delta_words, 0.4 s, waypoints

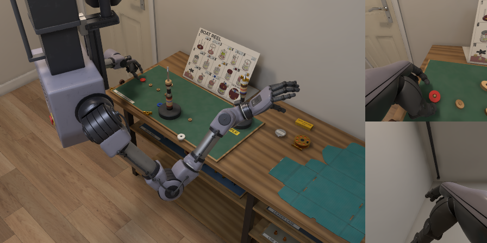R 361 874 1125, 98 18 8, 19 -98 -1, 96, tips 15 -12 123, 26 105 124, 5 106 125, -16 106 122, -40 102 103. L -271 1310 1922, 47 87 -13, -17 -5 -98, 29, tips 15 -16 124, 23 -77 126, 5 -43 74, -11 -40 66, -27 -37 60. Base. Camera 1369, -1 66 75, 100 1 0

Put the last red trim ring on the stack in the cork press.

R right 0i500500500r500500500 L right 14 down 21 away 1 ccw 5 close 1t500500500i500500500m500500500r500500500l500500499 B500500500
